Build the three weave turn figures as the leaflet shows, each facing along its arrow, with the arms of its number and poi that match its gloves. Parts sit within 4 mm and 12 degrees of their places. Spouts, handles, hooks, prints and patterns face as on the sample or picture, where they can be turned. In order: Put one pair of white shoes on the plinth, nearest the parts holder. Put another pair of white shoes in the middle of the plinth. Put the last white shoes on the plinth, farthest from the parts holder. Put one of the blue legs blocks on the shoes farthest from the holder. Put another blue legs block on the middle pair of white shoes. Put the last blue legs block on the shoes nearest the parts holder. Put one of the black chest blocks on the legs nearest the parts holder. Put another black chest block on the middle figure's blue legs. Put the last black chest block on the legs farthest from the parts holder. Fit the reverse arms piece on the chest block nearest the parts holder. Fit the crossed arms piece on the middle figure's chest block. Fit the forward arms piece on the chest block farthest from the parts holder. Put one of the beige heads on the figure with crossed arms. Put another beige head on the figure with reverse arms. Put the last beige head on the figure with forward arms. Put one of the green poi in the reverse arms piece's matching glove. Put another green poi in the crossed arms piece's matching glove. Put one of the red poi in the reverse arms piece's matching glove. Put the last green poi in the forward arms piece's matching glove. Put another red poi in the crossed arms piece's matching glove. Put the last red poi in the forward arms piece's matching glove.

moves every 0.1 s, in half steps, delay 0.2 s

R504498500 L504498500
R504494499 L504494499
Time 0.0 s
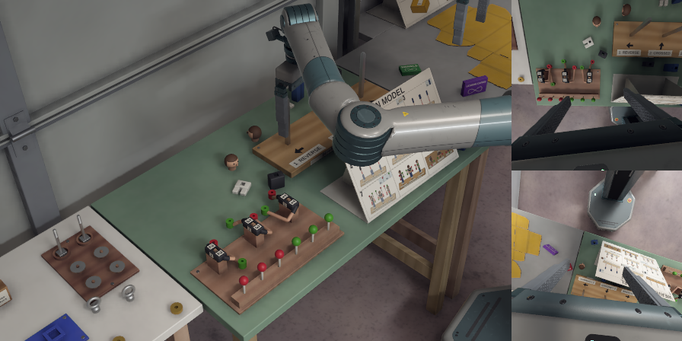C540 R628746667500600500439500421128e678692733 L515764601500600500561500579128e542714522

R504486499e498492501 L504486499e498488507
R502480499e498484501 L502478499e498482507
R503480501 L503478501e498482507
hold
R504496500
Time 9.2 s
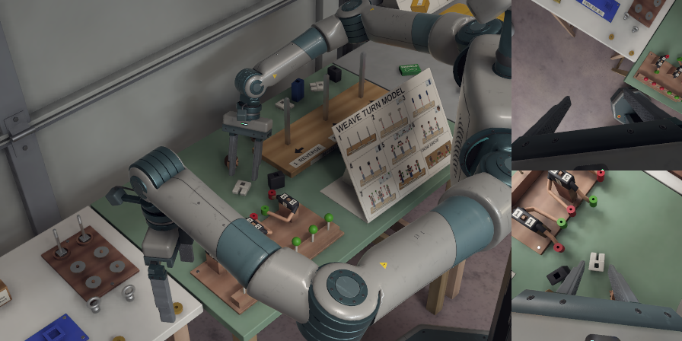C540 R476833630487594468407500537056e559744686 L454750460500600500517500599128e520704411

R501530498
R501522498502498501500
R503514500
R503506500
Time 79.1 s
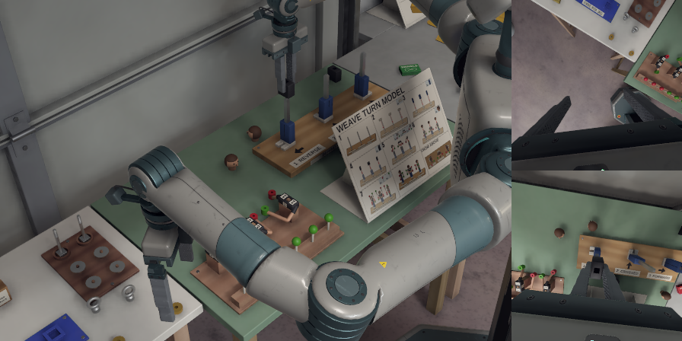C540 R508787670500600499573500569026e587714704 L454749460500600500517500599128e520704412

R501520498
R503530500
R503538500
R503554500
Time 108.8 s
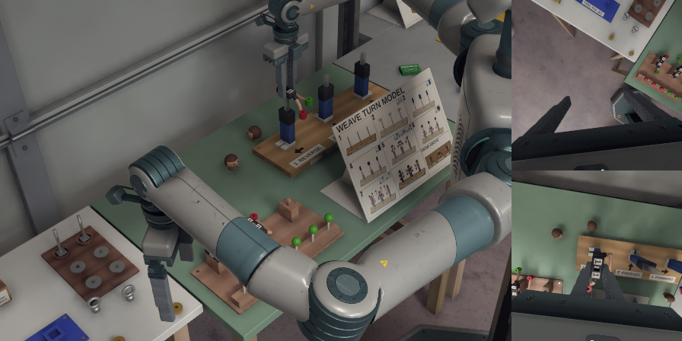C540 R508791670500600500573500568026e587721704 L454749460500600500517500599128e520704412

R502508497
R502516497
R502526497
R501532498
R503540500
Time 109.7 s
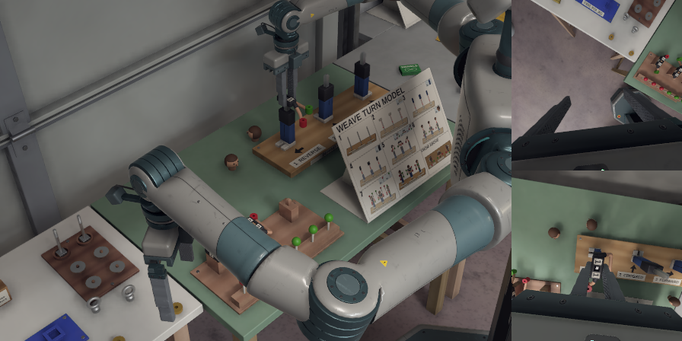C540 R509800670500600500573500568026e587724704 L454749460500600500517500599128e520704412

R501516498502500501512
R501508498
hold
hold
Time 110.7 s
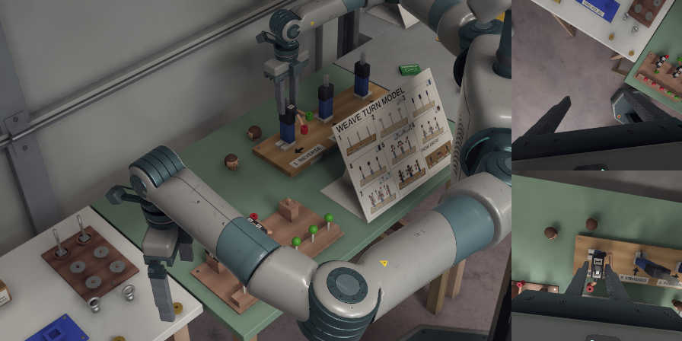C540 R508803670499600501573500568038e586725703 L454749460500600500517500599128e520704412

R495416483
R491424467
R476446434
R462470403
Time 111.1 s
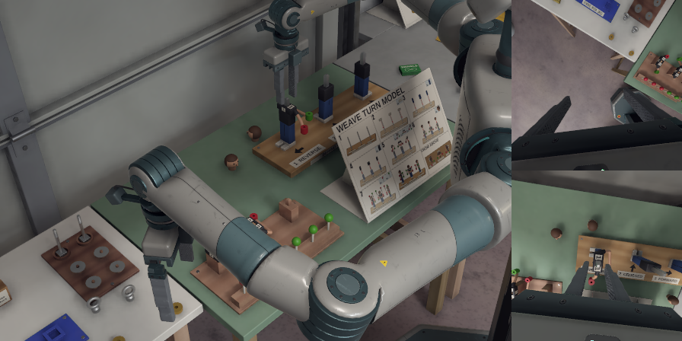C540 R508792668499600501573500568038e586721703 L454749460500600500517500599128e520704412

R448488369
R439496346498498499503e371500438
R434498332
R432498326
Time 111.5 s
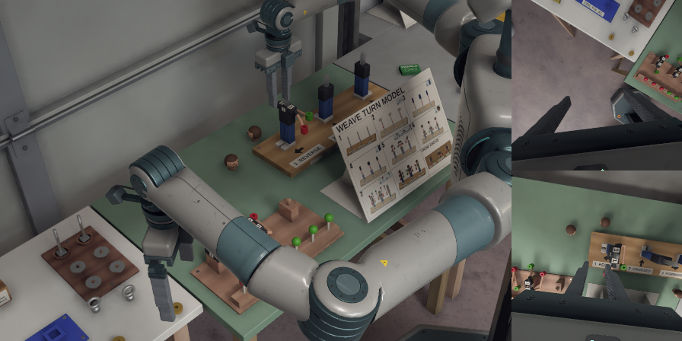C540 R502789654499600501573500568040e577720700 L454749460500600500517500599128e520704412

R430502324
R430510324
R430524324
R430536324
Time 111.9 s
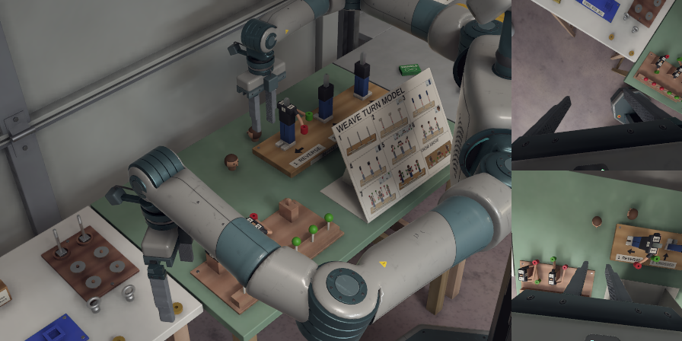C540 R489789624500600501573499569041e550721683 L454749460500600500517500599128e520704412

R430550324e384528359
R430562324
R432568326
R432572326
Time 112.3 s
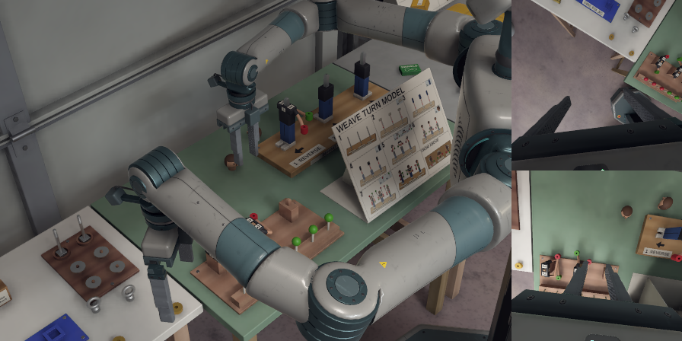C540 R478796596501600501573499569041e531725662 L453749460500600500517500599128e520704411

R434574330
R436574339
R444572361
R456568388
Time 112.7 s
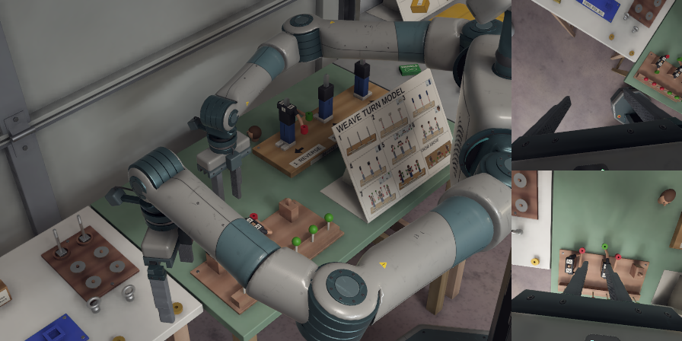C540 R467808569501600501573499569041e518732636 L453750460500600500517500599128e520704411

R470558425
R482548458
R492532484
R498520496
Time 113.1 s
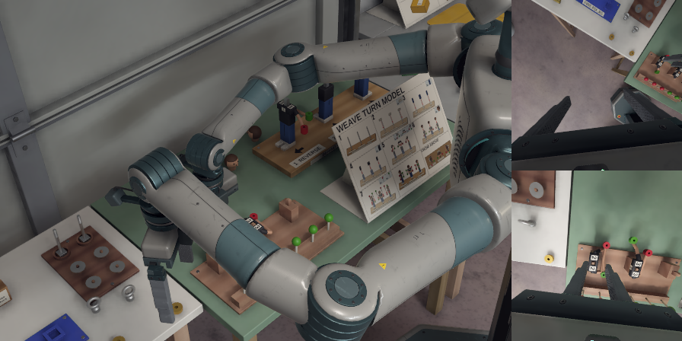C540 R461818554501600501573499569041e515738618 L453750460500600500517500599128e520704411

hold
hold
hold
hold
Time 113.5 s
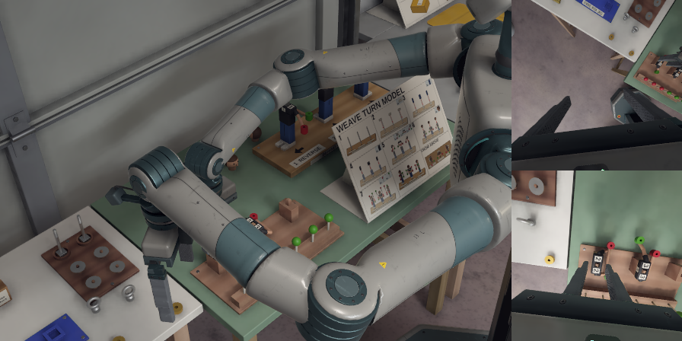C540 R460820553500600500573500569041e515739617 L453749460500600500517500599128e520704412

hold
hold
R501498506
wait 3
R503496502
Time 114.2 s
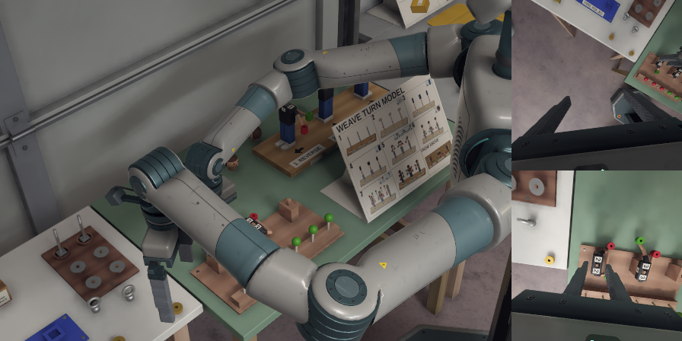C540 R460820553500600500573500569041e515740617 L453750460500600500517500599128e520704411

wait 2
R504510501
R506522499
R506534499
R506536499498500499500
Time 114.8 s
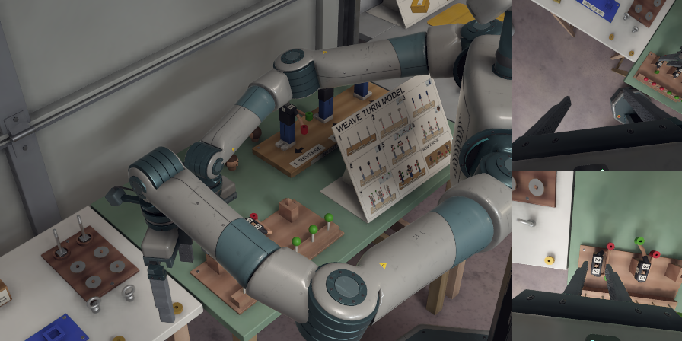C540 R460821553500600500573500569041e515740618 L454749460500600500517500599128e520704411

R506530499
R504522501
hold
hold
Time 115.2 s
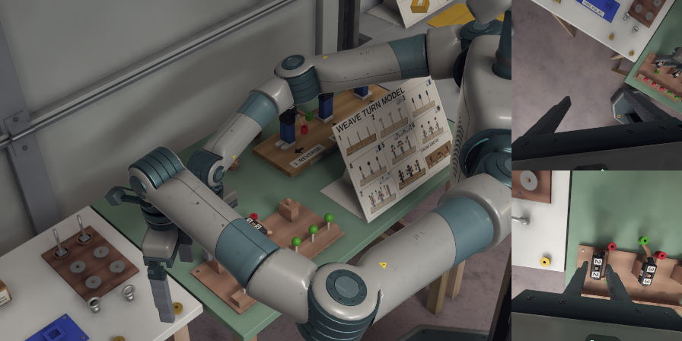C540 R460827553501600500573500569041e516743616 L453750460500600500517500599128e520704411

hold
R502500501500500500475
hold
hold
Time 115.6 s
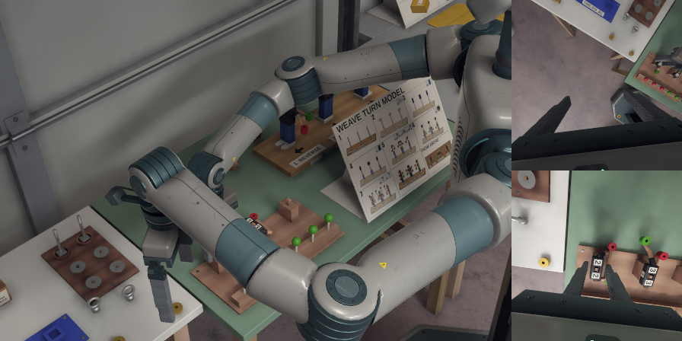C540 R460828553500600500573500569041e516744616 L453749460500600500517500599128e520704411

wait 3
R503494502
R503492502
R503482502
R504472501
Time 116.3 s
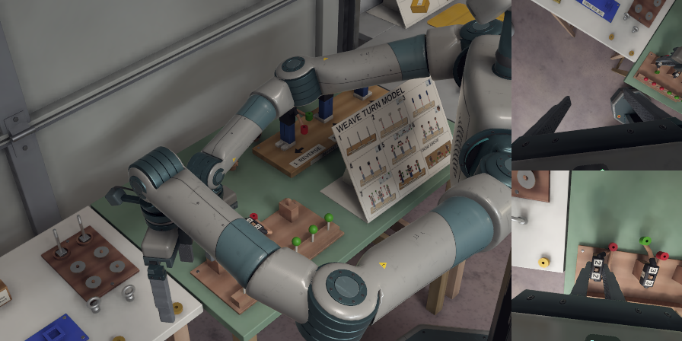C540 R460828553501600500573500569027e516744616 L453749460500600500517500599128e520704411

R503454502
R505442504
R510432516500504500500
R521428532500510500500
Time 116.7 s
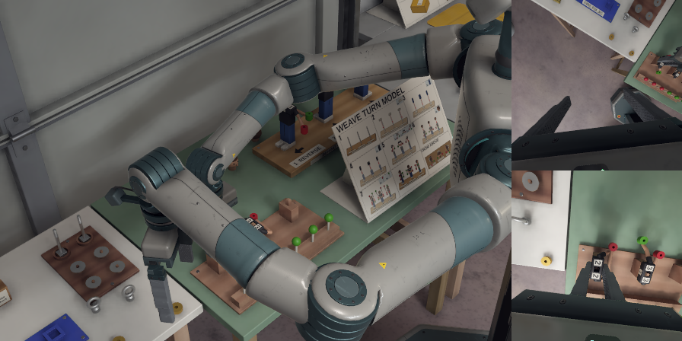C540 R460823553501600500573500569027e516742617 L453750460500600500517500599128e520704411

R536424564500520500500
R552424595500530500500
R570424627500538500500
R582424650498546499500
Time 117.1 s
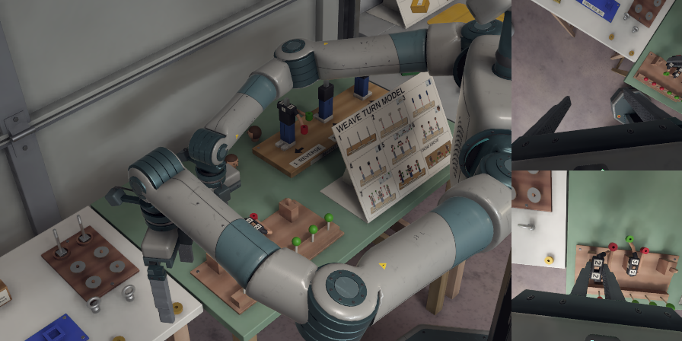C540 R464811561500600500578500562027e517735629 L453750460500600500517500599128e520704411

R591424665500550497500
R595424670500552497500e581458662
R595422670500552497500e593456656
R596424671500554497500e607458652
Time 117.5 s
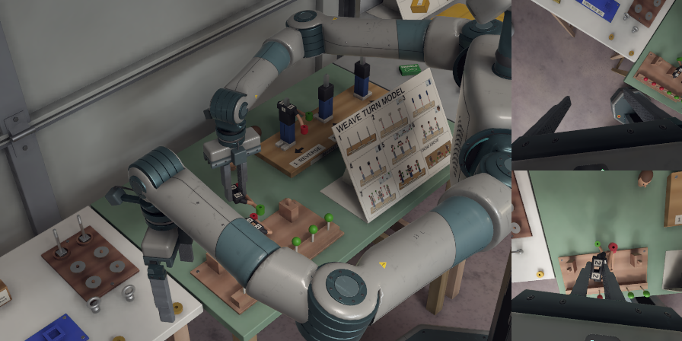C540 R477799584499600499591501541027e527729655 L454749460500600500517500599128e520704411

R595424673500554497500e615460641
R595426673500554497500e628458635
R595428673501552498500
R595434673501554498500
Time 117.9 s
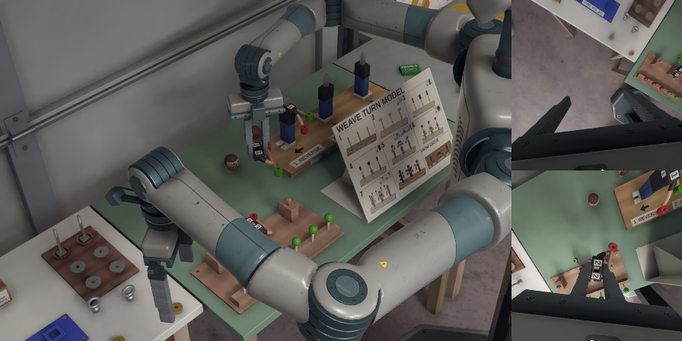C540 R491788611499600499599501513027e544722678 L453749460500600500517500599128e520703411

R596446671501554498500
R596458671500554497500
R596474671500552497500
R595486670500552497500
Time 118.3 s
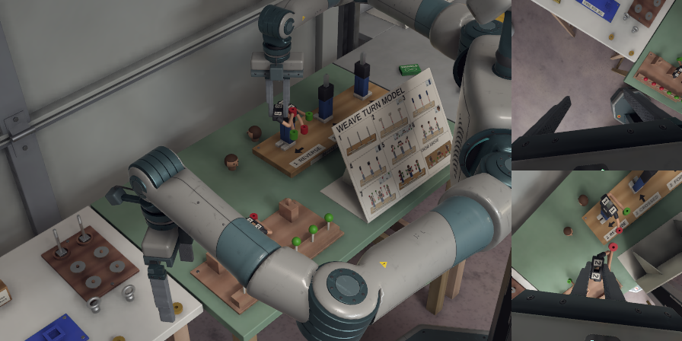C540 R505779637499600499599501484027e568718696 L454749460500600500517500599128e520704412

R595494670501552498500e661496554
R595496670501554498500e660494540
R595498670503554500500
R593500666500552500500
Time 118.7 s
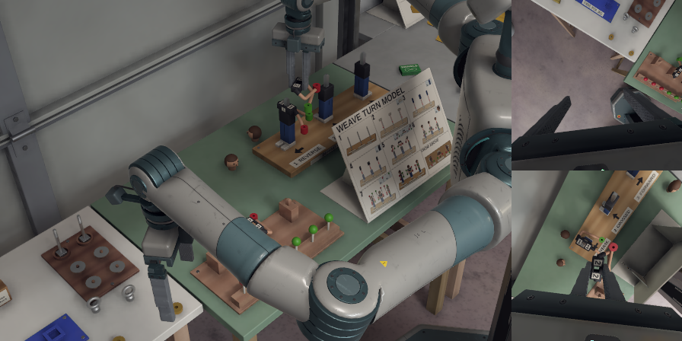C540 R520777664500600499590500457027e594717706 L454749460500600500517500599128e520704412

R586510653500548500500
R577522638500542500500
R560540607503534500500
R543554575503524500500
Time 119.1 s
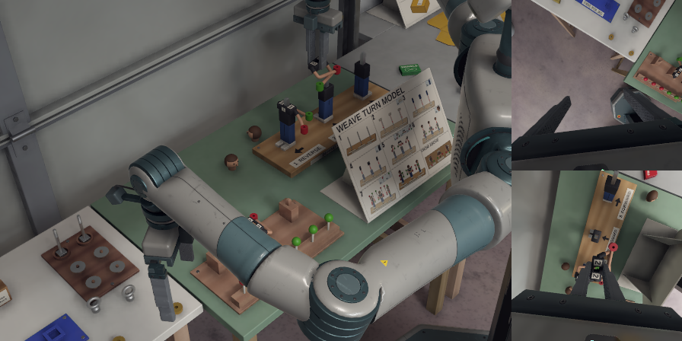C540 R533779689500600498576499435027e616717709 L454749460500600500517500599128e520704412

R526560541
R514556521
R507542508
R504526501
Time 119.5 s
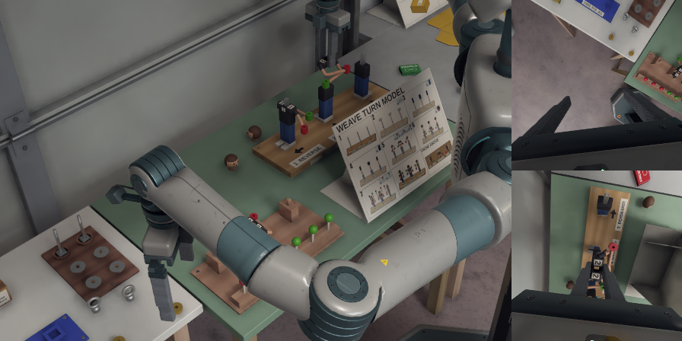C540 R538788699500600499569499427027e623718709 L454749461500600500517500599128e520704412

hold
R502504497
hold
hold
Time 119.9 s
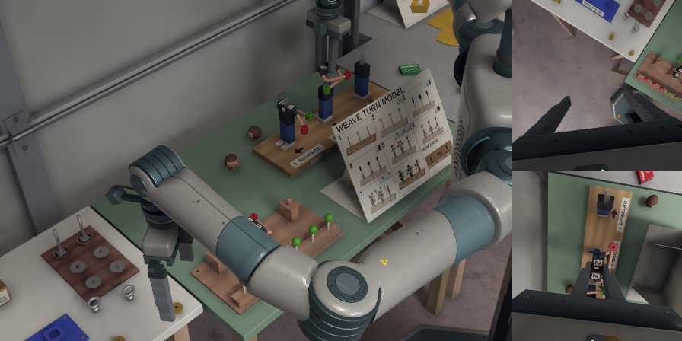C540 R539791699500600499568500427027e624718709 L454749461500600500517500599128e520704412

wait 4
R502496494
hold
hold
hold
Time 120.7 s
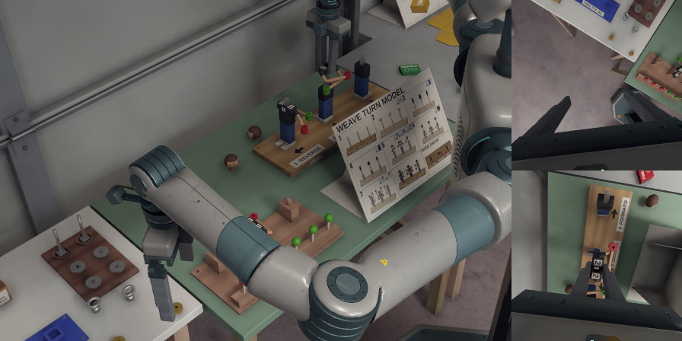C540 R539791699500600499568500427027e624719709 L454749460500600500517500599128e520704412

R500508497500502500500
R500518497
R501528498
R501532498
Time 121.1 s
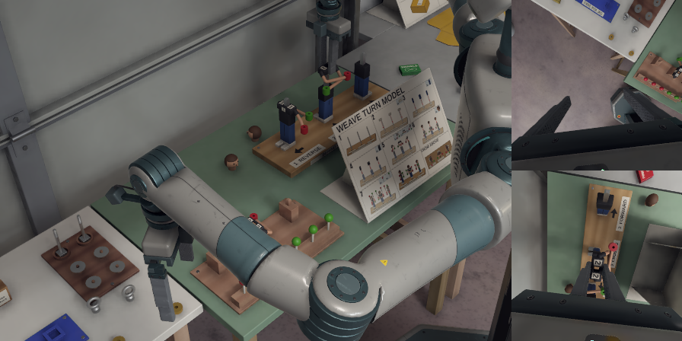C540 R539792698500600499568500427027e623719709 L454749460500600500517500599128e520704412

R501538498
R501544498
R502546497
R504540498
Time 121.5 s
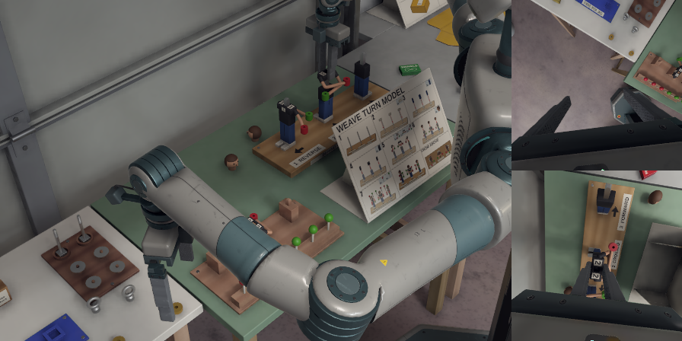C540 R538798698499600500568500426027e623720709 L454749461500600500517500599128e520704412

R502528497
R502518497500500500512
hold
hold
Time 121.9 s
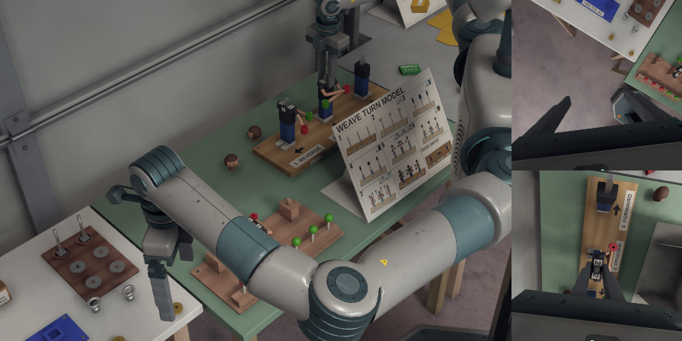C540 R538804699500600499568500426038e622720709 L454749461500600500517500599128e520704412

hold
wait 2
R503488500
R503476500
R501450498
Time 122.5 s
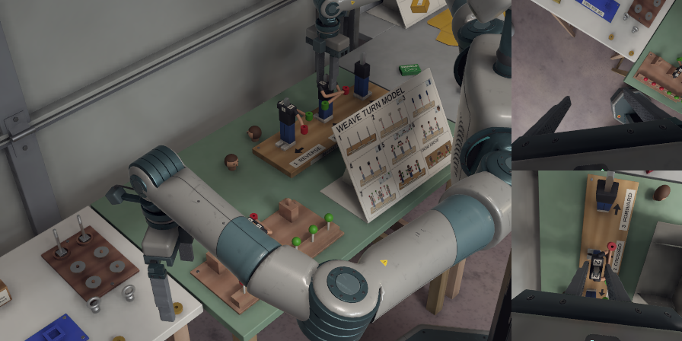C540 R538804698500600500568500426039e622721709 L454749460500600500517500599128e520704412

R499430494500498500500
R495426483500494500500
R488436467500488500500
R476458437500478500500
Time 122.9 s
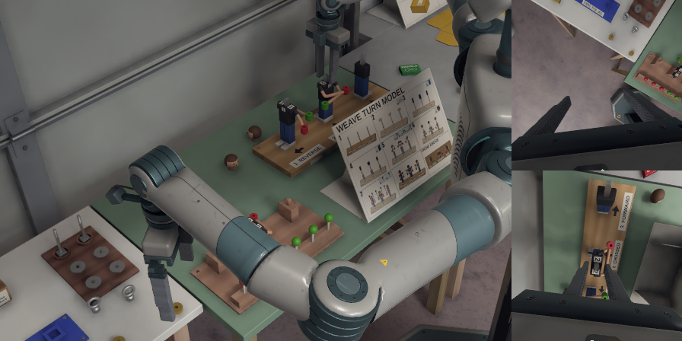C540 R538796698499600500568500427039e623719709 L454749460500600500517500599128e520704412

R461478408500466500500e435500502
R448490376498456499500e407502498
R437496355500448500500
R431496340500442500500
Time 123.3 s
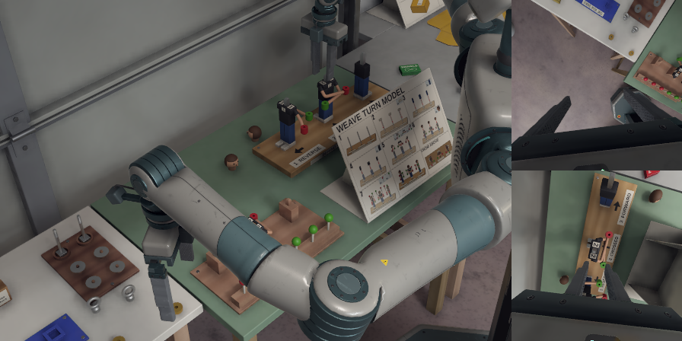C540 R533791686499600500579500438039e615719709 L454749461500600500517500599128e520703412

R430498334500440500500
R430498331500438500500
R430502331500438500500e341512455
R428510333500440500500e334508445 Le493504505
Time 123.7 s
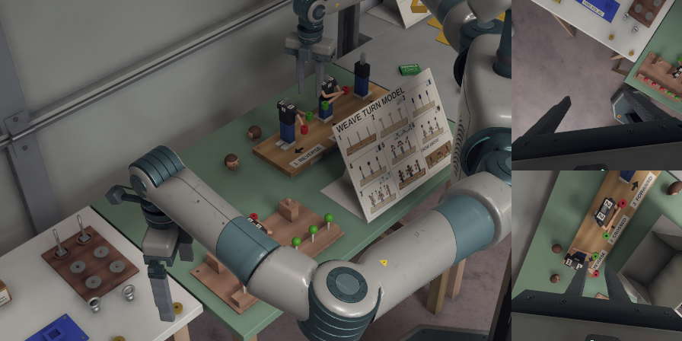C540 R522791661500600500594500466039e594721706 L453749460500600500517500599128e520704412

R428520333500440500500
R428534333500440500500
R427544332499438502500
R430554331499438502500
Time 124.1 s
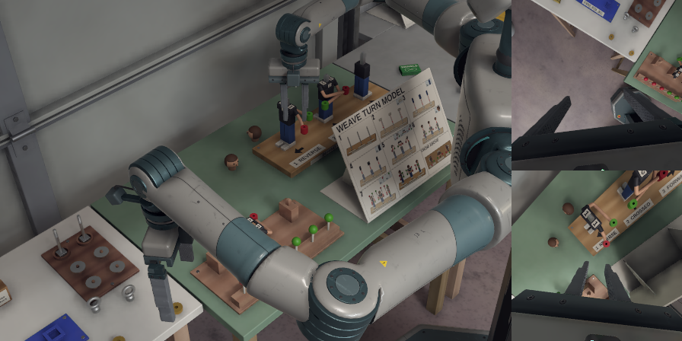C540 R510793635501600500600499498039e569723696 L454750460500600500517500599128e520704412

R430558331499440502500e356538383
R430560331499440502500e365536374
R428560333499440502500
R430562337499440502500
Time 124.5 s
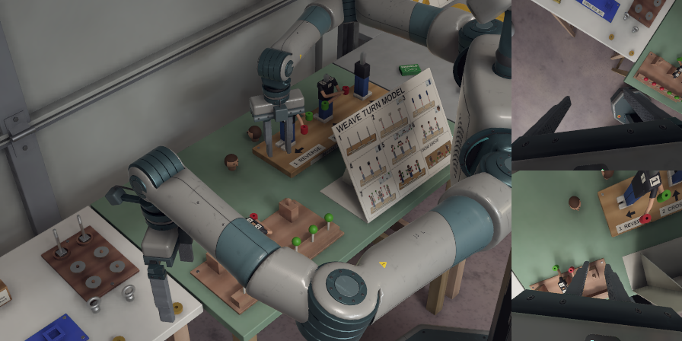C540 R498802609501600500595499531039e546729679 L453749460500600500517500599128e520704412

R433560347499444502500
R444560368499450502500
R454558394499460502500
R469548429499474502500
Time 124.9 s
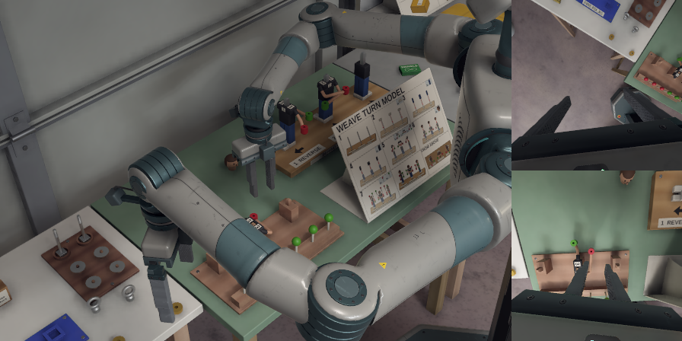C540 R488812584501600500581499559039e529735657 L453750460500600500517500599128e520704411

R481538459499484502500
R494526482
hold
R500506500
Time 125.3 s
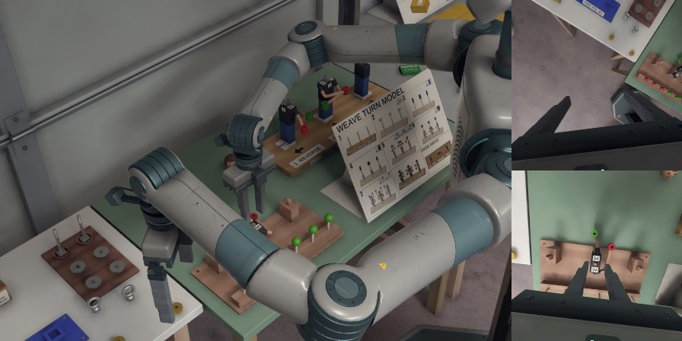C540 R483819575501600500573499568039e525739648 L453750460500600500517500599128e520704411

R502502501
hold
hold
hold
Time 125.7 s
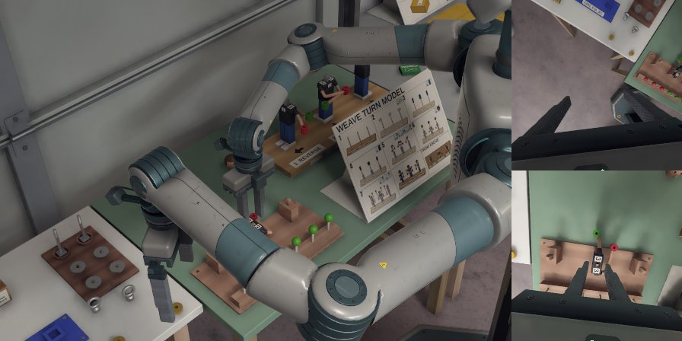C540 R483820574501600500573499569039e525740648 L453749460500600500517500599128e520704411

hold
hold
R502498504
R503498505
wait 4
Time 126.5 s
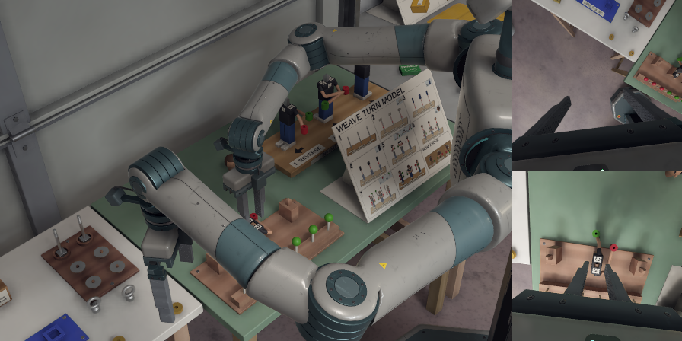C540 R483820575501600500573500569039e525740648 L453750460500600500517500599128e520704411

R503512502
R504524501499500502500
R504534501
R504536501
R502530501
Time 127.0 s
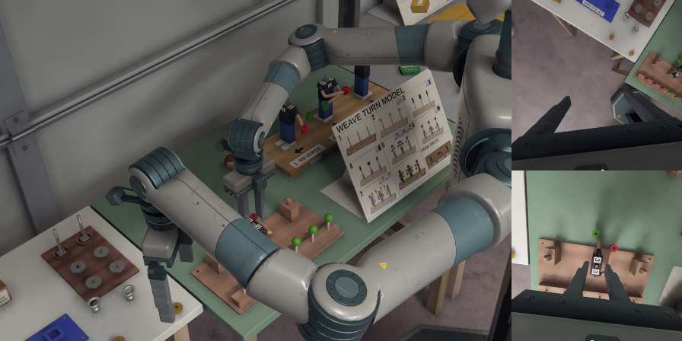C540 R484823575500600500573500569039e525742648 L453750460500600500517500599128e520704411

R502522501
R502512501
hold
hold
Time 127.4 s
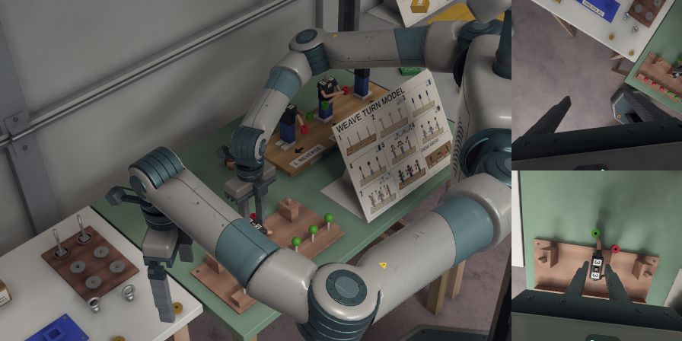C540 R483828575500600500573500568039e526744648 L453750460500600500517500599128e520704411

R502500501502500501478
hold
hold
hold
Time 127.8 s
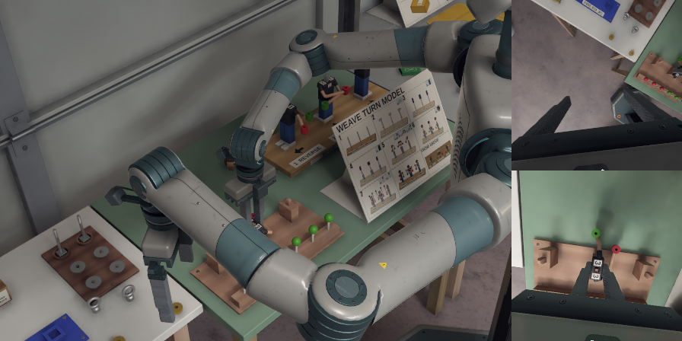C540 R483828575500600500573500569026e526744647 L453749460500600500517500599128e520704411

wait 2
R504494501
R504488501
R503466502
R503440502e493464505
R505406507500498500500e493444512
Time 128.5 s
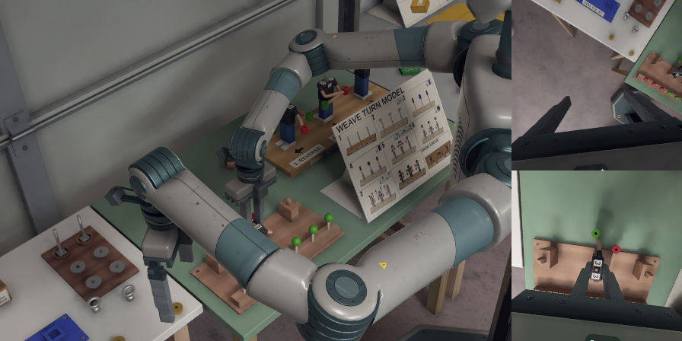C540 R483827575500600500573500568026e526743647 L453750460500600500517500599128e520704412

R510378513500494500500e495426522
R519358533500480500500
R534348557498466499500
R555350592498446499500
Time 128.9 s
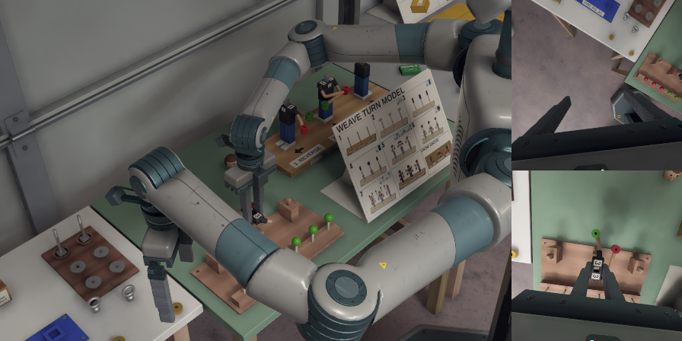C540 R484816576499600500572500569026e525737649 L454749460500600500517500599128e520704411

R571360620500430497500
R585386644501416498500
R590414656501408498500
R594446662501404498500
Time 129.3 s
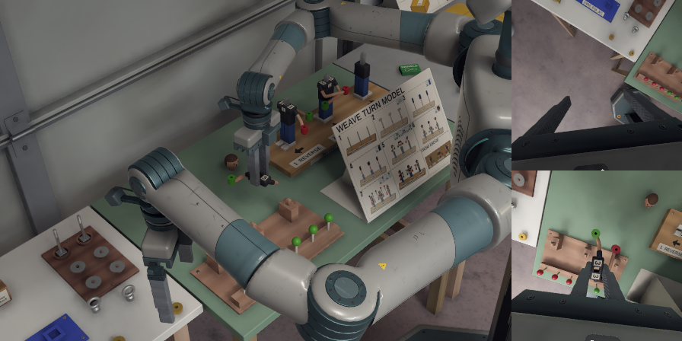C540 R491790590499600500549501587026e535720668 L453750460500600500517500599128e520704412

R595472663501404498500e639484624
R597488664501404498500e651494618
R597496664501404498500e659500606
R597498664501404498500e666502594
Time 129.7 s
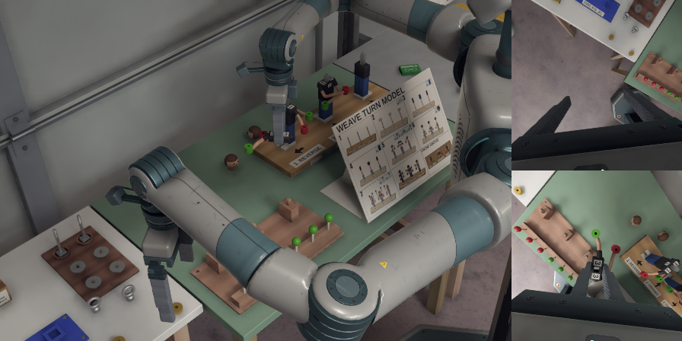C540 R504782611499600499507501600026e550717683 L454749460500600500517500599128e520704411

R595500663501404498500e671500580
R595500663501402498500
R595500663501402498500
R594498662503402500500
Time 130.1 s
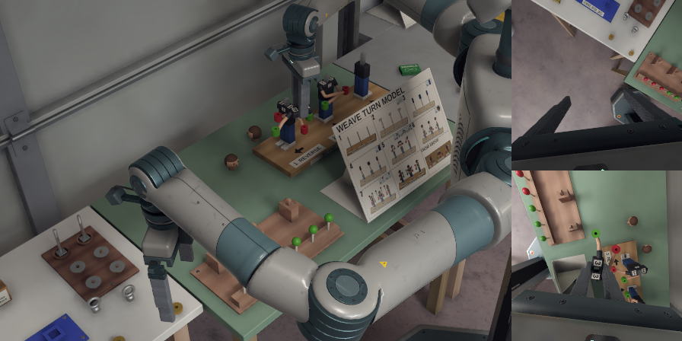C540 R518782637499600499457500590026e576717700 L454749460500600500517500599128e520704411

R594498662503402500500
R594498662503402500500
R595498660503402500500
R595498660503404500500
